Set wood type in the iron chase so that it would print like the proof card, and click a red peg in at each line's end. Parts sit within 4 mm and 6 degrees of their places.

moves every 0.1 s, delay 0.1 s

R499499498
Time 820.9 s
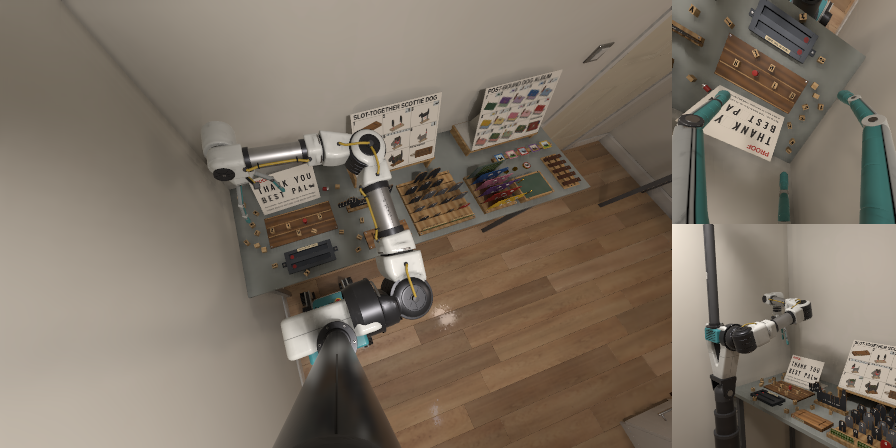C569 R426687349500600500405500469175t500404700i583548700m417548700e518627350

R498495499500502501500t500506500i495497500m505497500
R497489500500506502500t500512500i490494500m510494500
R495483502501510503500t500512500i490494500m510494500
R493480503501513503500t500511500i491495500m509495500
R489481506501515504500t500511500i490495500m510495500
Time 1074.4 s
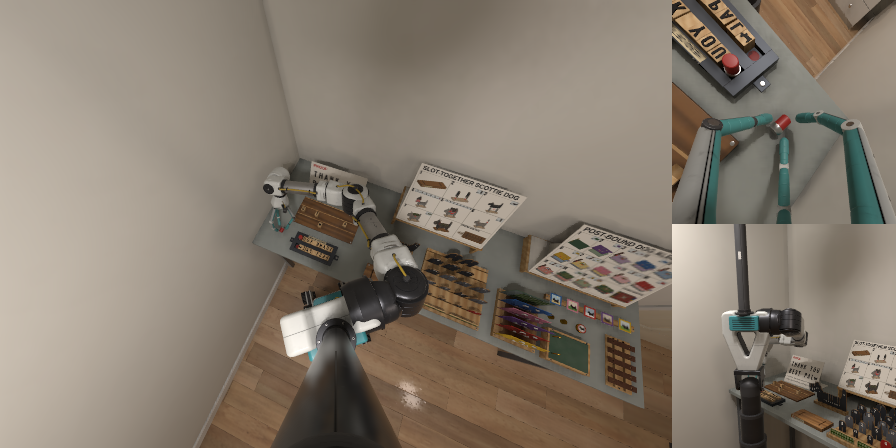C569 R428777353489589457401494513040t500473699i523514699m477513700e517691347

R493493483538532476500e482476503
R491495479540533479500e467479496
R490498477542534482500
R491500478544534486500
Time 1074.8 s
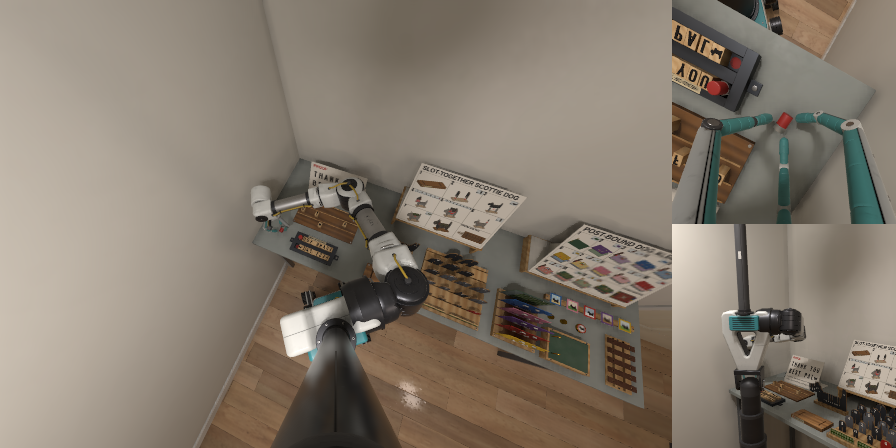C569 R427777351507600497412508546040t500473699i523514699m478513700e513683349

R491501481546533490500
R493502484546531493500
R494503488541525497500
R496504492534519499500
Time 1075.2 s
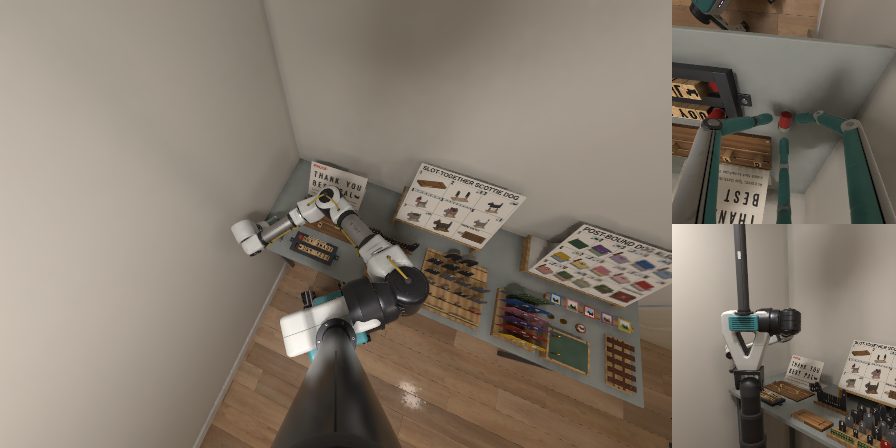C569 R426777349526589539434487574040t500473699i523514699m478513700e495684341

R498503495522512500500
R499501497512506500500
hold
hold
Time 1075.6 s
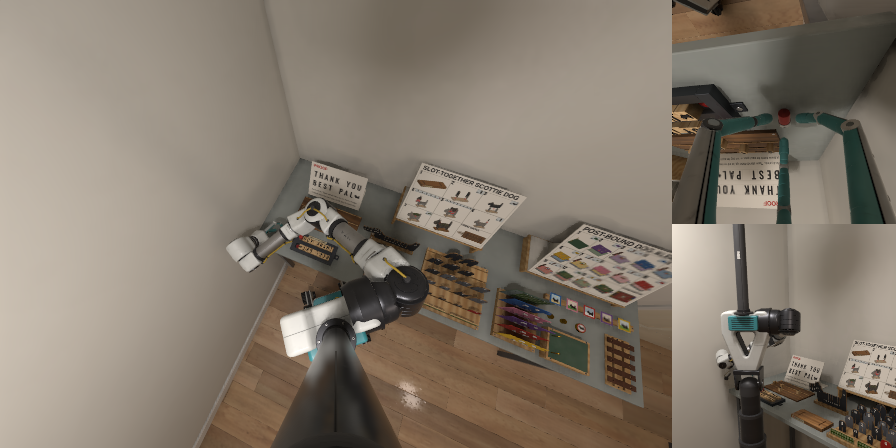C569 R426777349532577555444469577040t500473699i523514699m478513700e486688332

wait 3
R501500500
R502500500
hold
hold
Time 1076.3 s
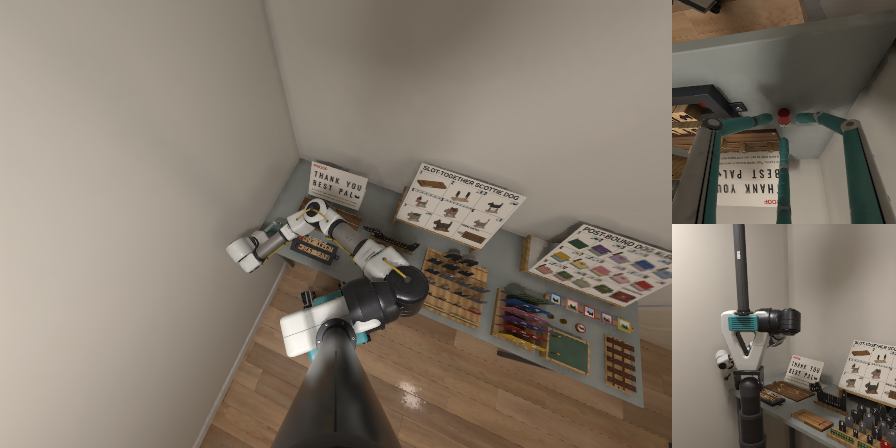C569 R426777349532576556444468576040t500473699i523514699m478513700e486689331

hold
hold
R501502501500499500500e500498501
R502506503e501499501
R503509506500498500500
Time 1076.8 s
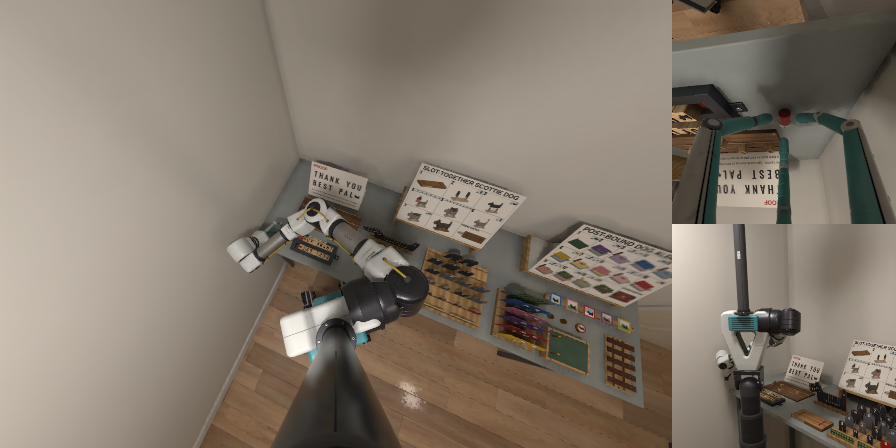C569 R427778349532577556444468576040t500473699i523514699m478513700e486688332

R504510507500499500500t500502500i498499500m503498500
R504509506t500507500i493496500m507496500
R504507505t500511500i490494500m511494500
Rt500511500i490494500m505497500
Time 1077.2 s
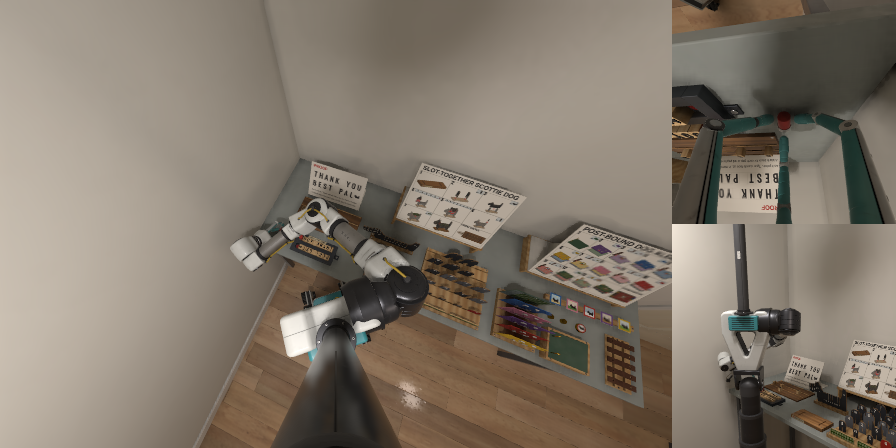C569 R428781351531577556443468576031t500478699i519511699m482510700e487689332

R501503501t500504500i496497500m505497500
Rt500501500i498498499m505497499
R500503499t500504498i493494496m511494496
Rt500505498
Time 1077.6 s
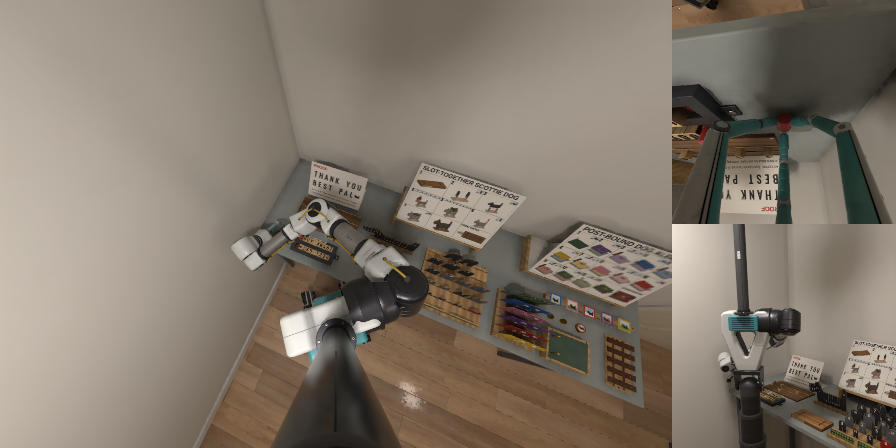C569 R428782353531576556443468576022t500483699i514510700m485508700e487690332

Ri493494497
Ri494494498
hold
Rm510495497
hold
R500501498
R500499498
R500496498
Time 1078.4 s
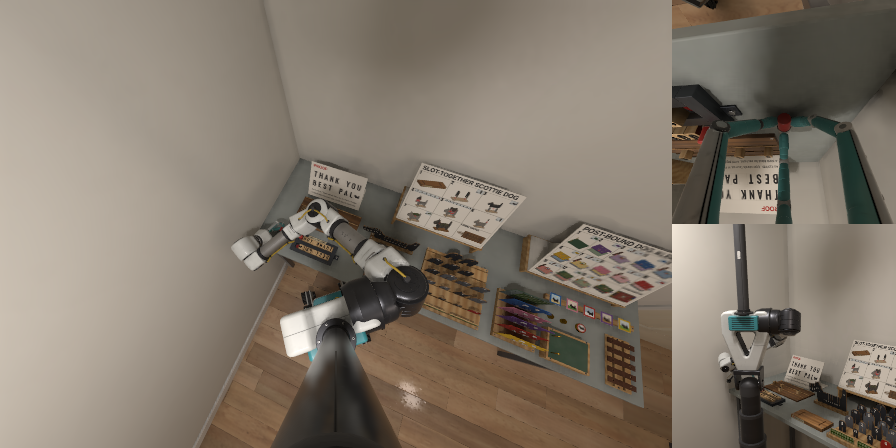C569 R428782353532576557443468575021t500484699i514509699m486508699e486690332

R500493499
R500490499
R500487499
R500487499495500503500t500506498i493493497m501500500
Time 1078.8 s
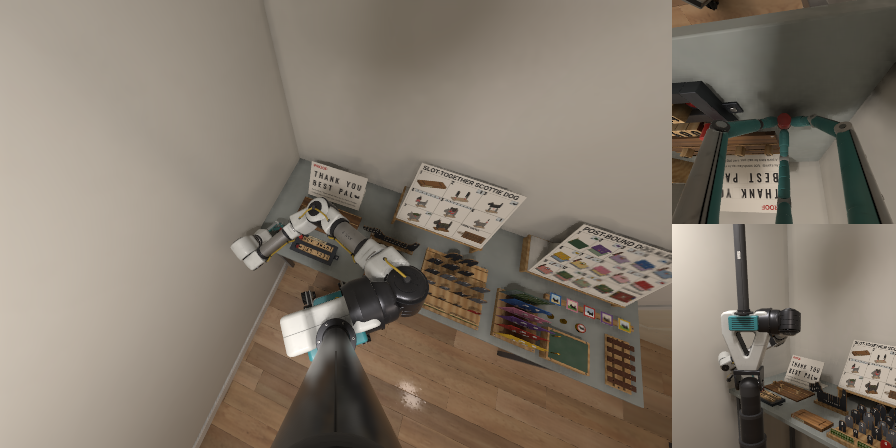C569 R428780352531577556443468576015t500483699i514509699m493505697e487689332

R501487500487500507500t500504499i496494498m496503502
R501489501476501514500i496493498e541488533
R501490501466501519500t500503499i497494498m496502501e558490539
R498491500459501524500t500504499m502498499e568497537
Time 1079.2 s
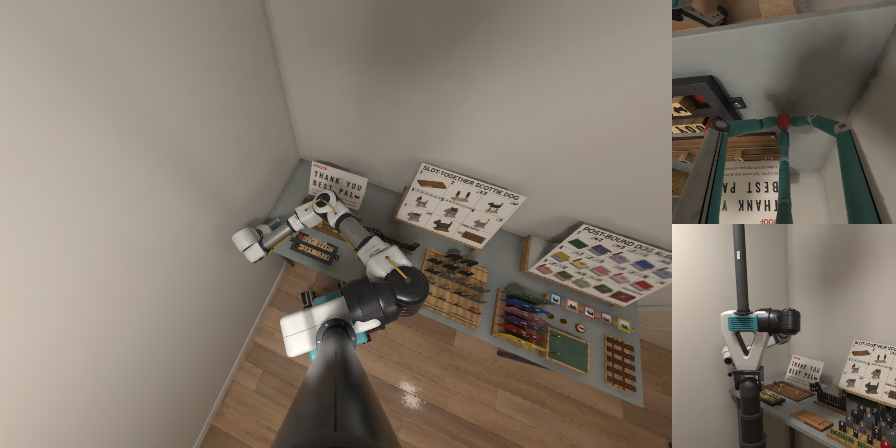C569 R428777352524587543446476580018t500483699i514509699m489507699e494686338

R496493497455501526500i496494498m504497498e570507528
R495495496454501527500t500505499i495493498m505496498e566516518
R495498497454501527500t500506498i494493497m504497498e557523508
R496501499458501525500t500507498i493493498m503498499e544526501
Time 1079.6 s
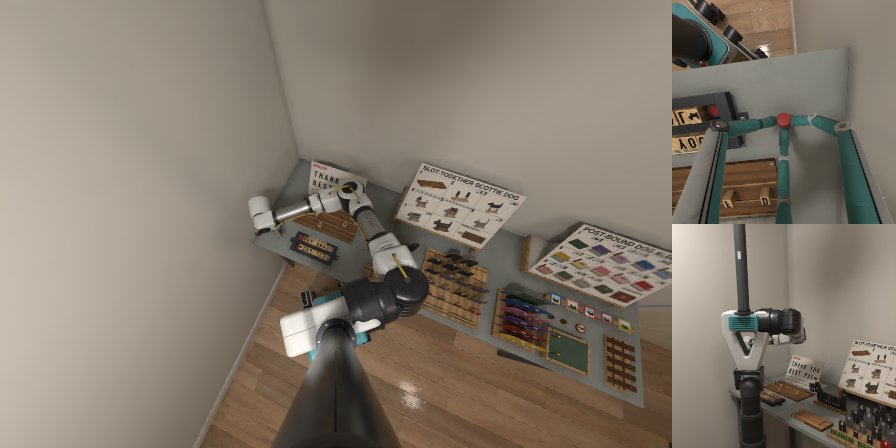C569 R425777347498600496450503586016t500483699i515508699m492504697e514687348

R497506501464501522500
R498509501475501516500t500505499i494493498m501500500
R499510500485500509500t500504499i495494498m499501501
R499509498
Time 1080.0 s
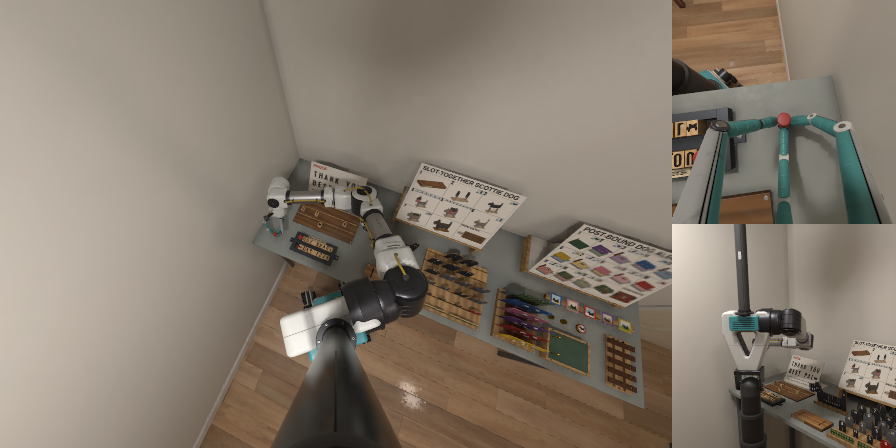C569 R422778345477589460447523582015t500483699i515508699m493504697e525695347

R499507498498500501500
R499505498
hold
R500501499
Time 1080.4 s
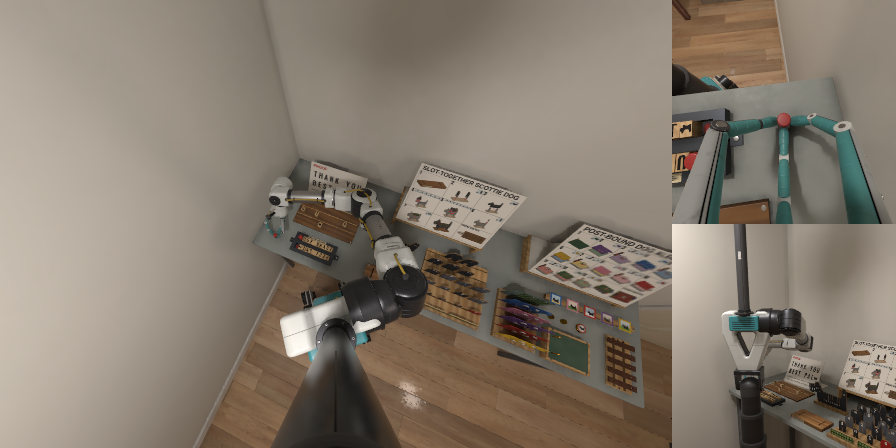C569 R422780345475587457447525581015t500483699i515509699m493504698e525697346

hold
hold
hold
Rt500503499i496495498
R499498498t500501500i499498500
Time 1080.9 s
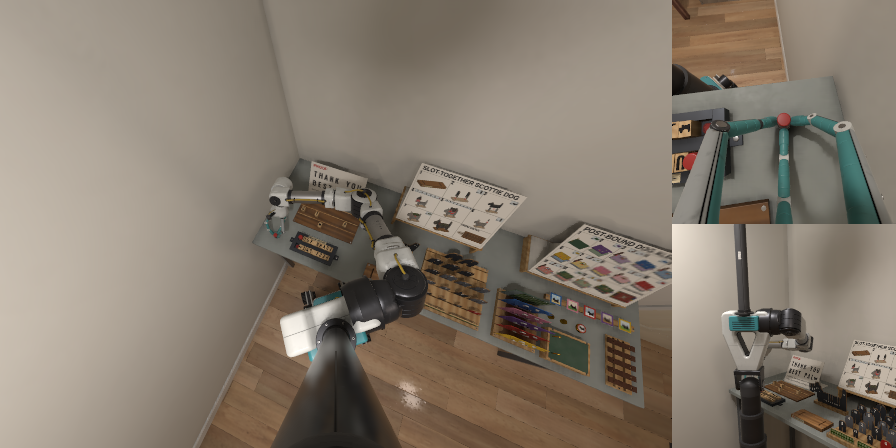C569 R422781345475587457447525581015t500483699i515509699m493504698e525697346

Rt500499500i501500500
Rt500499500i501501500m498501500
R500498499t500498500i502501500m498501500
R500497500t500498500i502501500m497501500
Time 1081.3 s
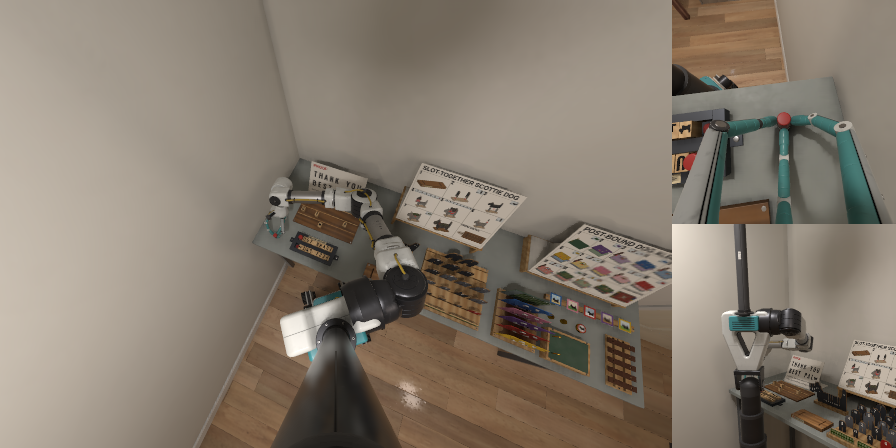C569 R422780345475587457447525581018t500482699i516509700m492505698e525697346

R502490503501500499500t500494500i505502500m493504501
R503483505503500498500t500493500i506503500m488507501
R501475502510501494500t500495500
R498473496517501489500m493504501
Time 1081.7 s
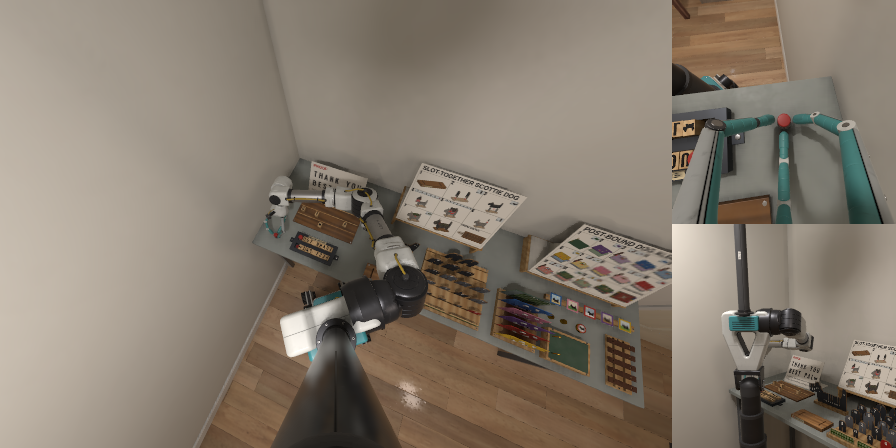C569 R423778346475587458447525581031t500476699i520512700m485509699e526696347

R493477488526502484500
R490484482531503481500
R489492482529503483500m499501500
R491497485523502487500e465484495
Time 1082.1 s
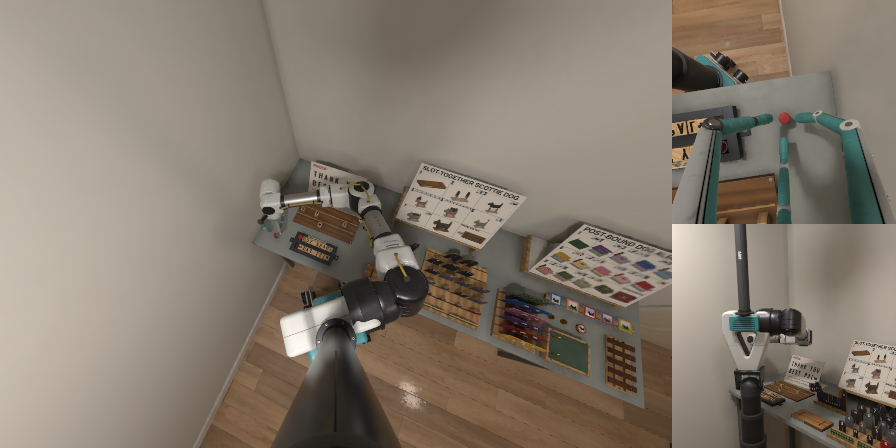C569 R422772345489597480452512587039t500474699i523513700m478513699e521688349

Re477491496
hold
R499500498502500499500
hold
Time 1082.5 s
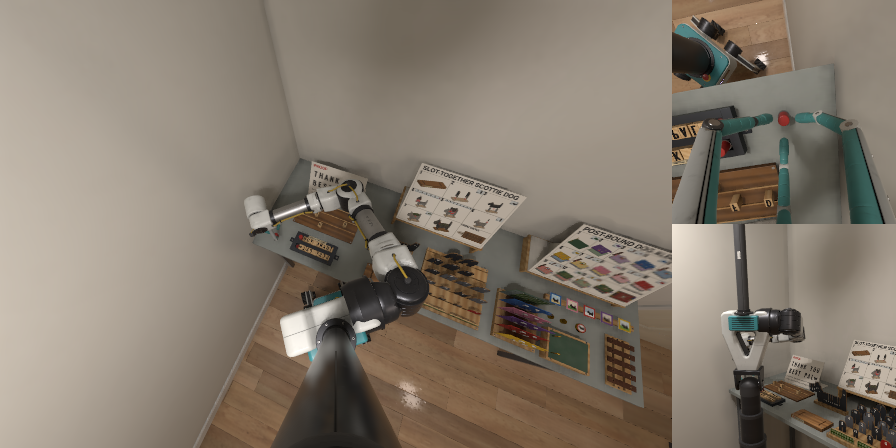C569 R422772344500600499454500589040t500474699i523513700m477513699e513684349

hold
hold
R500499499
R500500499
R500505499
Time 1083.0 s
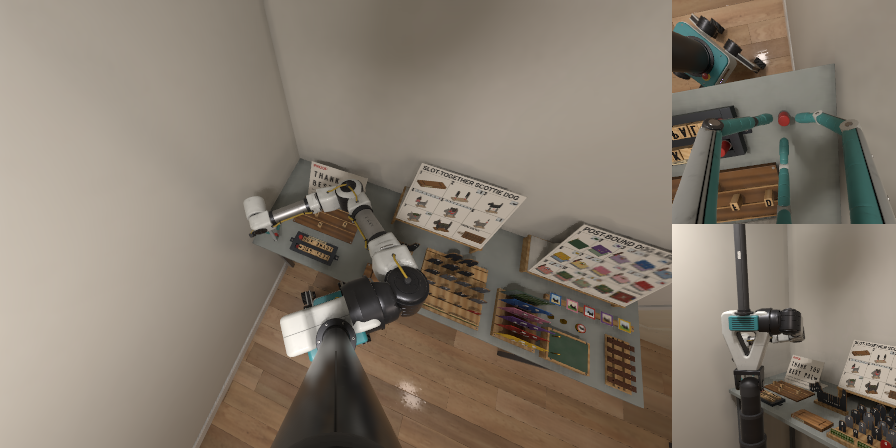C569 R421772343500600500454500589040t500474699i523513700m477513699e512685348

R500511499
R499515499
R499516499t500502500i497498500m502499500
R499513499t500508500i492496500m507496500
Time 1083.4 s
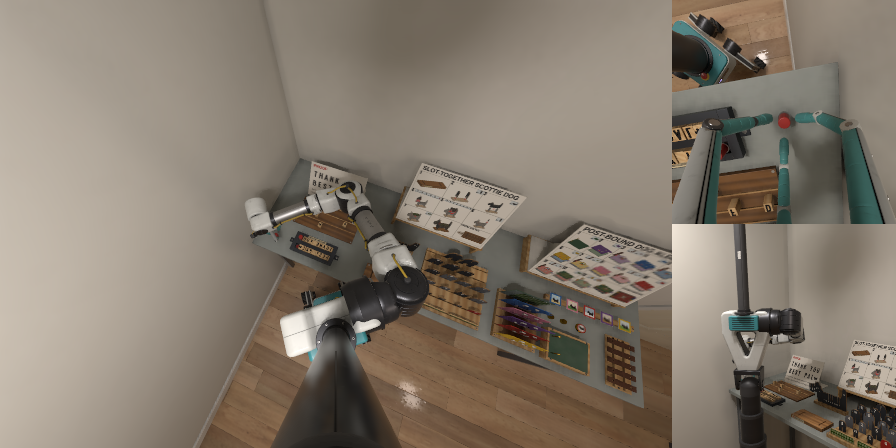C569 R422775343500600500454500589040t500474699i523513700m477513699e512686348

R499509498t500511500i489494500m510494500
R500505499t500511500i490494500m510494500
R500502499t500504499i494496498m505497498
Rt500512496i484490493m515491494
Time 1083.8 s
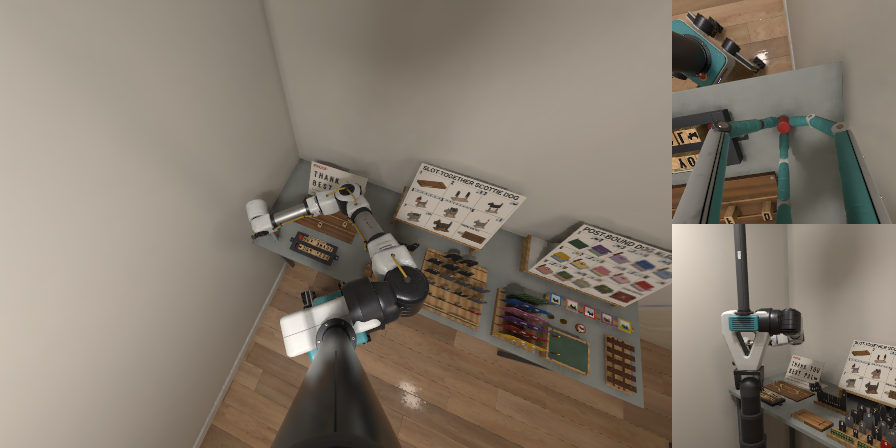C569 R421778343500600500454500589018t500485700i513508700m486508700e512688347

Rt500521491i472484486m527484487
Rt500526489i467481483m532481484
hold
hold
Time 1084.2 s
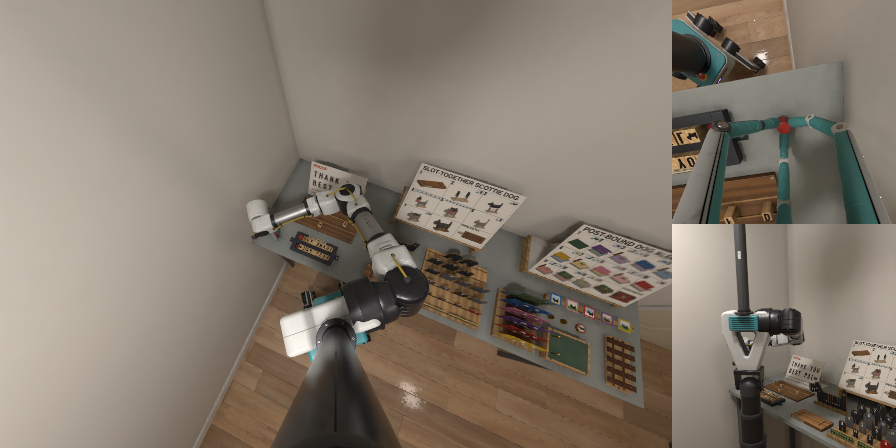C569 R421779343500600500454500589015t500487698i511507699m488508698e512688347

R500487499t500523491m532481484
R501474498500501500500
R507464495500503500500e509482510
R517463489500506500500
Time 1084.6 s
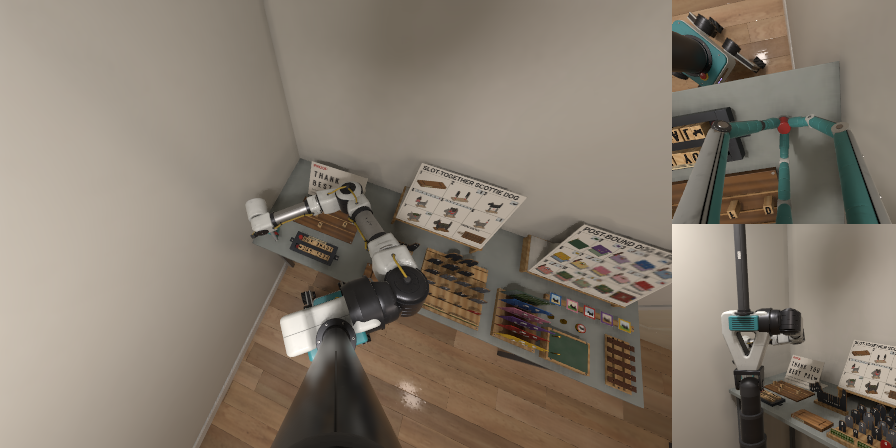C569 R422774343500600500454500589014t500487698i512507699m488508698e512687347

R534471481500512499500
R549480474500518499500
R558492469500522499500
R560500468500522500500
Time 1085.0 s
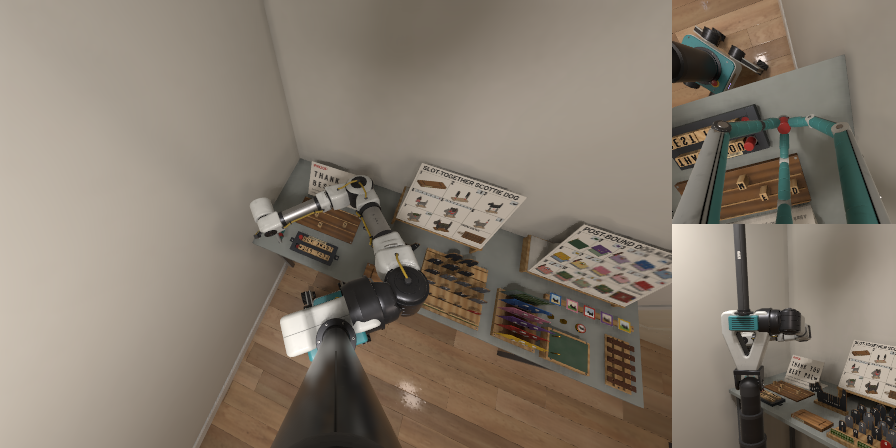C569 R433766338500600500467500594014t500487698i512507699m488508698e521683351

R548509474500518499500
R533514481499512499500e529511499
R517513489499507499500
R507508495
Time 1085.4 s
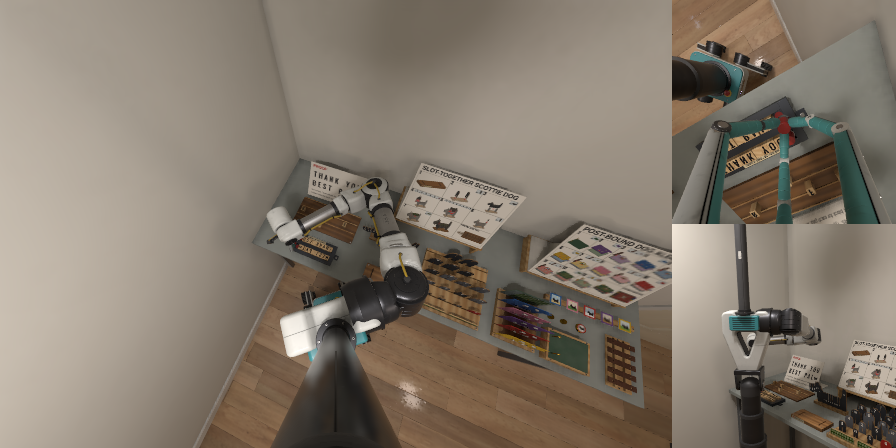C569 R447768330500600500485500599014t500487698i512507699m488508698e535688352

hold
hold
Ri467482483
hold
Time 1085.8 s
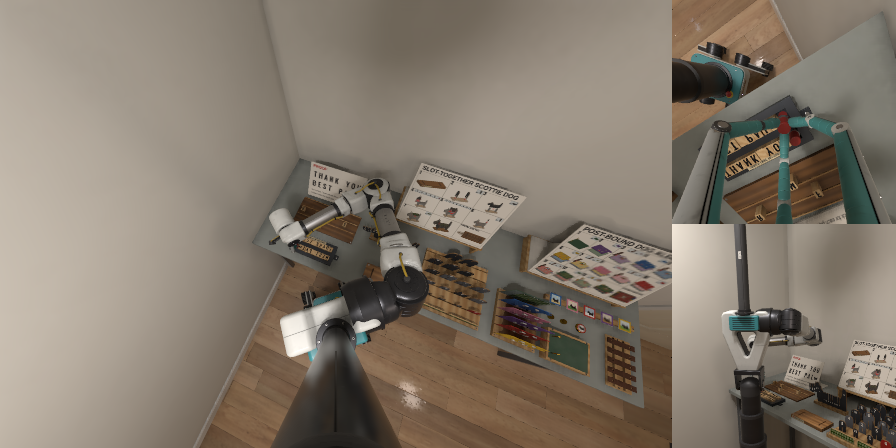C569 R449770329500600500487500599014t500487698i512507699m488508698e537688352

hold
hold
R498499498
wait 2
R499499499
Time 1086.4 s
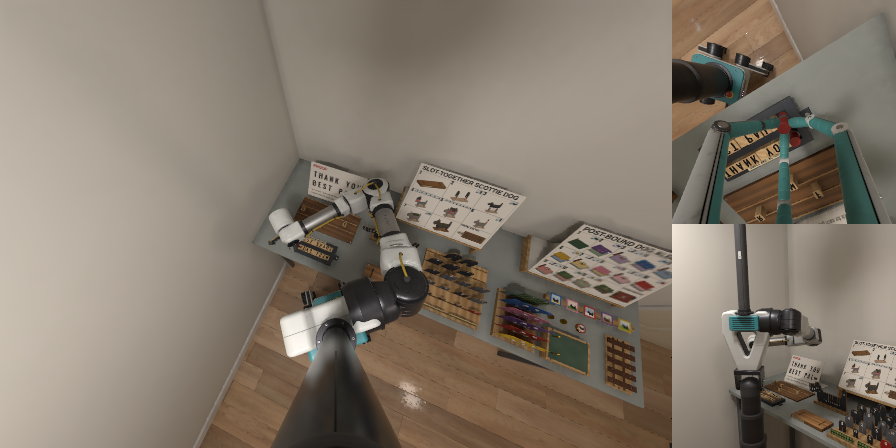C569 R448770329500600500487500599014t500487698i511507699m488508698e536689352

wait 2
R498499498
R496500497
R496503497
R497507498
R499509499
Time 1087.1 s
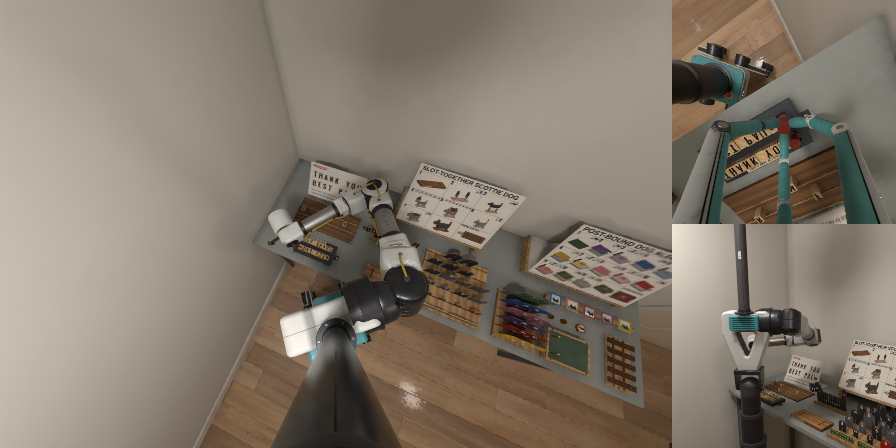C569 R447770329500600500487500599014t500487698i511508699m488508698e536689352

R500509499
R501506499
R502504498
R502502498
